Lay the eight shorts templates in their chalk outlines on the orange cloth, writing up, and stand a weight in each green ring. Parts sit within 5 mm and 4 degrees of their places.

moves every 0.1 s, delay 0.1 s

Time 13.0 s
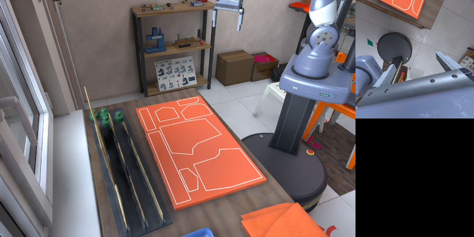C538 R559598546501600500414501551110e632506521

hold
R503496499
R507490498
R518491496
R530498494
R537503492
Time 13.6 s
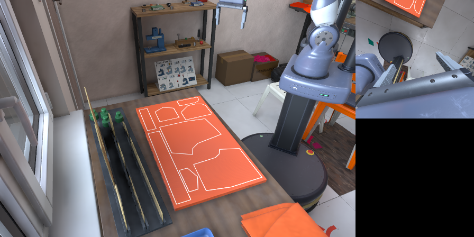C538 R566595545501600500414500551110e639504519

R538507492
R531507493
R523504495
R513501497
R505500499
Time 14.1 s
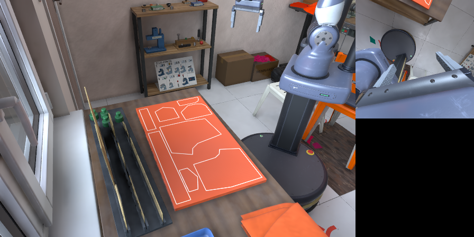C538 R580598542500600500414500551110e651502515

hold
hold
hold
B498496501
B496490503
B493484505
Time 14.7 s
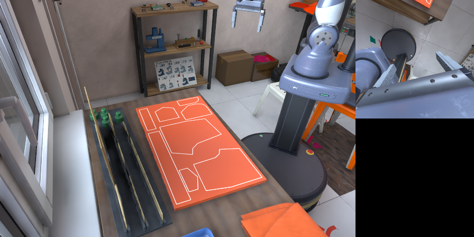C538 R580598542500600500414500551110e651502515

B490478507
B487471509
B485465512
B483460513
B481455515
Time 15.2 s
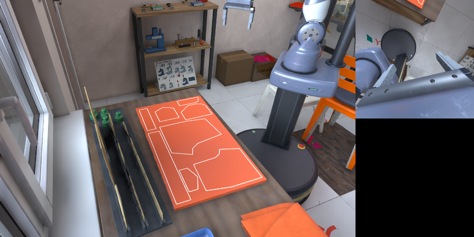C538 R570598553500600500412500548110e643502526

B479451516
B478447517
B476443518
B475440519
B473436521
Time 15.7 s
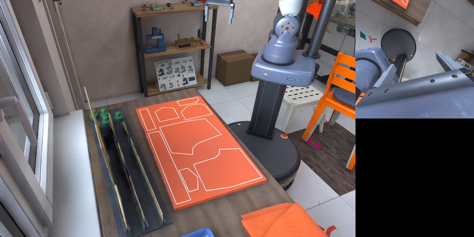C538 R547598573500600500409500541110e620502554

B473435521
B472433521
B472434521
B472433522
B472434522
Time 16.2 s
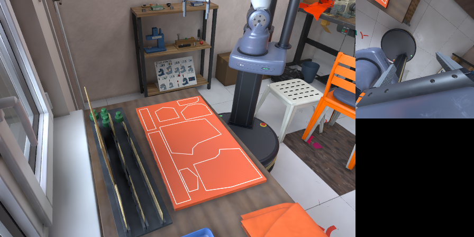C538 R520598595501600500406501534110e594502581

B472434521
B473436520
B475440519
B476443519
B477446518
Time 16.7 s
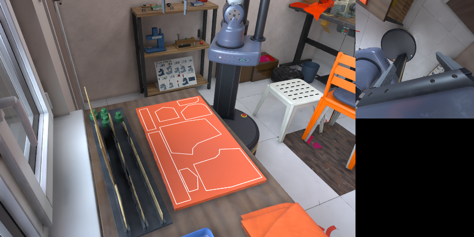C538 R495598611501600500404501527110e573502601

B479451516
B481455514
B483460513
B486467511
B488473509
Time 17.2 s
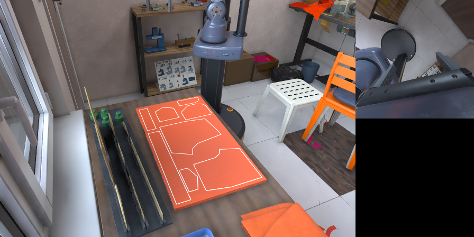C538 R474598623501600500402501522110e551502618

B491478507
B493484505
B496491503
B498496502
B501494504
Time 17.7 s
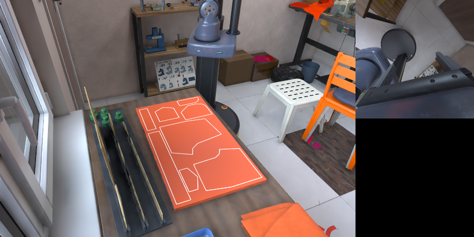C538 R466598627501600500402501520110e542502624

B503486509
B505477516
B507469523
B509461528
B511454533
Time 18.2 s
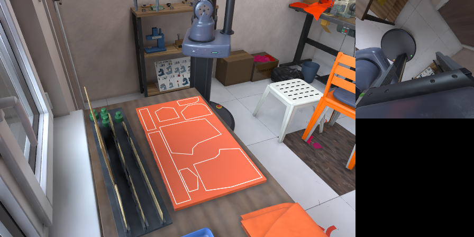C538 R454598621500600500401500513110e529502624

B513448538
B514443541
B515439544
B516436547
B517433549
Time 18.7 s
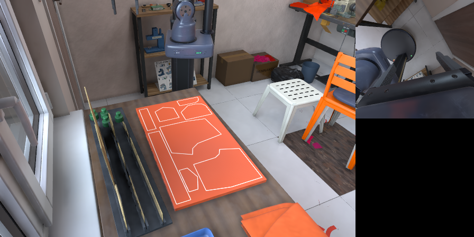C538 R428598606500600500400500499110e506502620

B517432550
B517433549
B516435547
B516436546
B515440544
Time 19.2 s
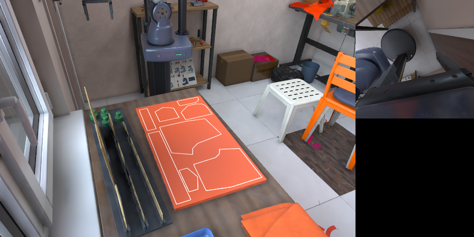C538 R399598581501600500402501481110e473502609

B514444541
B512450537
B510457531
B508463526
B506472520
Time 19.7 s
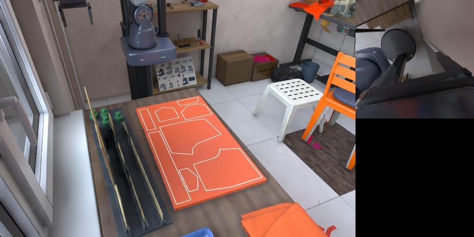C538 R379598557501600501406501466110e446502594

B504480515
B503488509
hold
hold
hold
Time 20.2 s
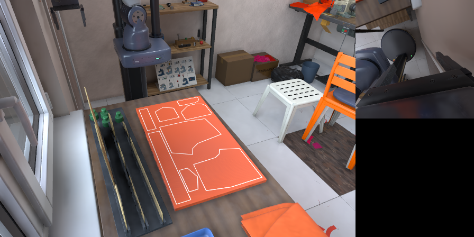C538 R376598551501600501407501463110e441502590

hold
hold
R504494491500500500460
R508488481500500500460
R514487465500500500460
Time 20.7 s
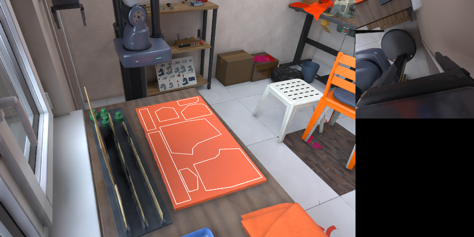C538 R377596549500600500407500464101e441502591

R520491452500499500460
R524495442500499500460
R525498438499500500465
R526501436499500499500
R526503438
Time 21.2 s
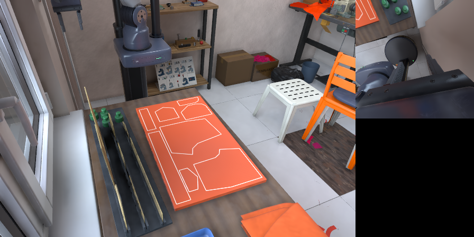C538 R390593518500600501407500463052e436503582

R526504437
R526504437499499500500
R525506437
R525507438
R526508437
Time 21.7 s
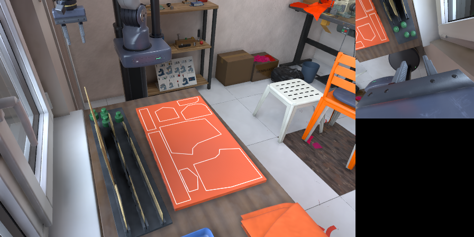C538 R404596484500600501408500462044e432509559

R525508439
R525509438
R525511438
R525513438499499500500
R524514439
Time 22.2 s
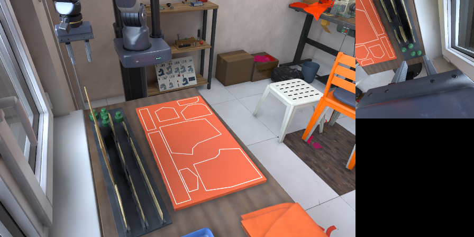C538 R417600455500600501408500462044e433521538

R522516443
R520518450
R514518465
R508516480
R503509491
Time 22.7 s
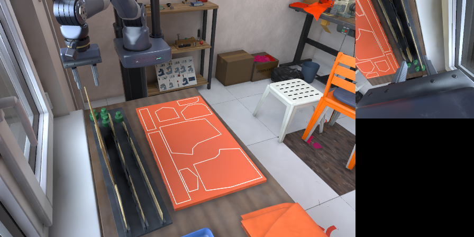C538 R428609430500600501408500461044e436546515

hold
hold
hold
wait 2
R500498502
hold
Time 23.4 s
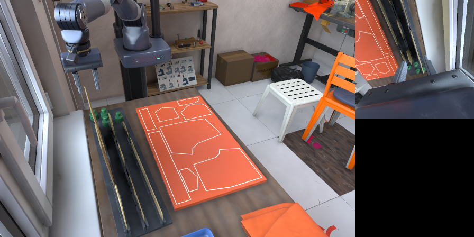C538 R428611428500600500408500461044e437550512

hold
hold
R500512501501499500500
R500524502
R500530502
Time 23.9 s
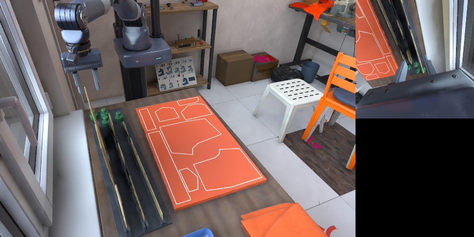C538 R428612428500600500408500461044e437550512

R500528501
R500524501
R500517501
R500508501
hold
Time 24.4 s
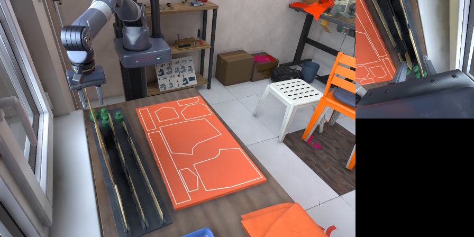C538 R428627428500600501408500460044e437553511

hold
R500499501500500500460
R499499501500500500460
R499499501500500500460
hold
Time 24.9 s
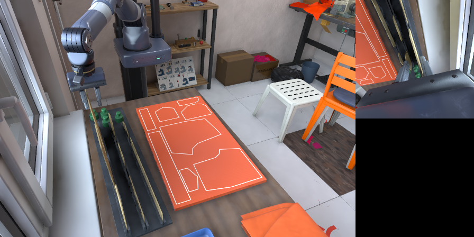C538 R428627428500600501408500460023e436553511

hold
hold
hold
hold
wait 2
R500494501
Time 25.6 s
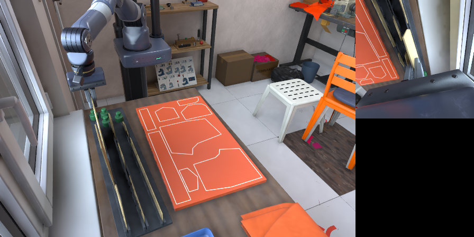C538 R428627428500600501408500460003e436553511

R500487501
R500479501
R500474502
R501467504
R501462506
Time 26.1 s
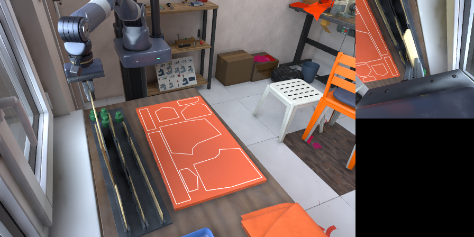C538 R428616429500600501408500460002e437550512

R501455512
R501450517
R501451519
R501459517
R500468513
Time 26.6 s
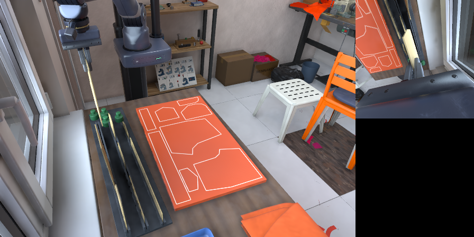C538 R429594435500600501408500460002e437540518

R500477509
R500489505
R500496502
hold
hold
B500501500
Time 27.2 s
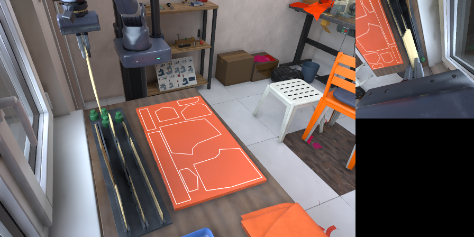C538 R429586438500600501408500460002e437536522

B500507500
B500519500
B499533500
B499545500
B499554500
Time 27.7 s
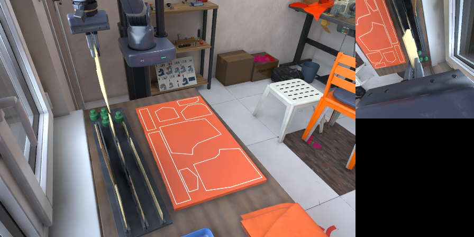C538 R438586442500600501408500460002e444536524

B499559500
B499561500
B499560500
B499557500
B499551499
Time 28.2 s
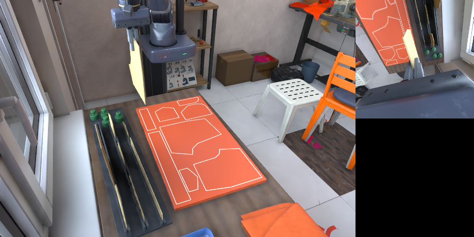C538 R470586456500600501408500460002e479536539

B500540500
B500528500
B500514500
hold
hold
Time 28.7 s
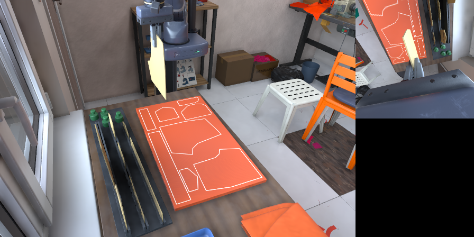C538 R483586461499600501408500460002e491536544

hold
hold
hold
hold
hold
R500501501
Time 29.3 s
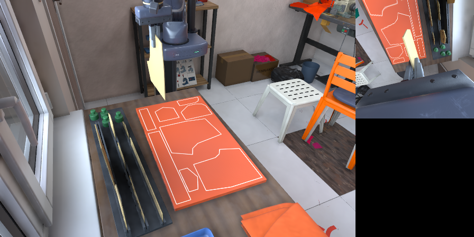C538 R482586460500600501408500460002e491536544

R500505501e500507500
R500512501e500515500
R500518502e500520500
R500523502e500521501
R500526501e500521501
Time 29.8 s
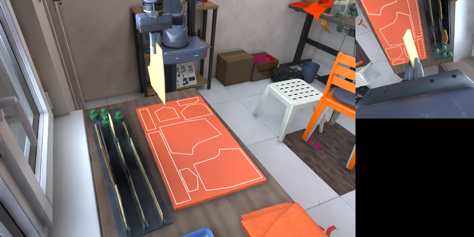C538 R482595460500600501408500460002e491544544

R500523501e500521500
R500519501e500521500
R500518502e500521500
R499521502e500521500
R499520501e500521500
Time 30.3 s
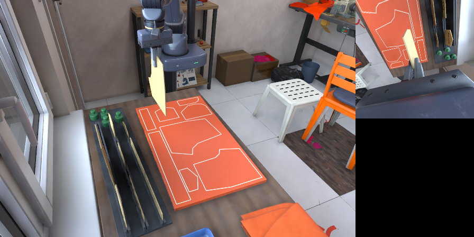C538 R482606460500600501408500460002e491553544

R500518501e500520500
R500517501e500520500
R500518502e500520500
R500519501e500521500
R500519501e500521500
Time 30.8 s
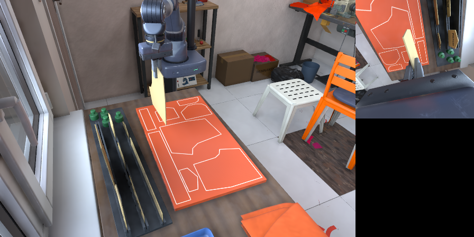C538 R482617460500600501408500460002e491564544

R500515501e500521499
R500508502e500517499
R500503501
hold
hold
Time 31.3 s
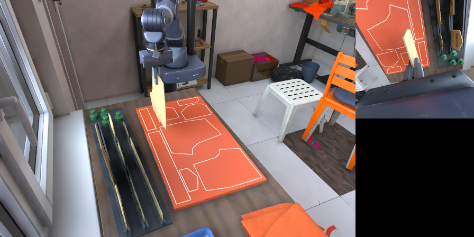C538 R482623460500600501408500460002e491573544

hold
hold
R500494502501494502500
R501490502502486504500
R505489501503478507500
R509490501504472509500
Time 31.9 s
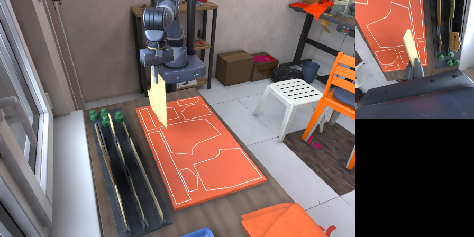C538 R482621460497600502413498451002e492574543

R512491500505468510500
R514493500507466510500
R516496500508466510500
R517498500509466510500
R517499500509466510500
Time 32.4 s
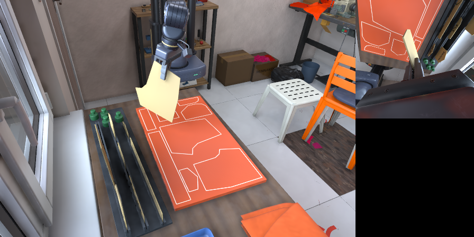C538 R490617460474596505461495408002e502578540

R517501499510466510500
R517502499512467510500
R518503498513467511500
R518505498513468511500
R519506499514467511500
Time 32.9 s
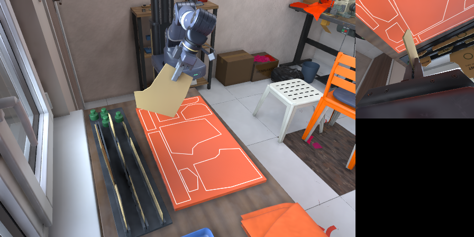C538 R499618459453588502522514404002e513579540

R518507498514468511500
R518508498515469511500
R518510498516470512500
R518513498517469513500
R518514498517470513500
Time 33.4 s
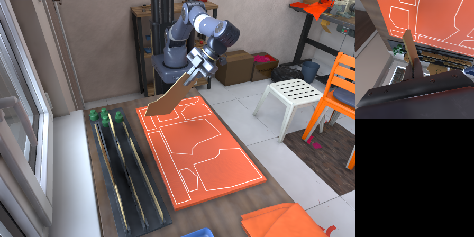C538 R508623458438578494561544434002e520579542

R518516497518471513500
R517520497518472514500
R516524497518472514500
R514529498518474514500
R511532498516478513500
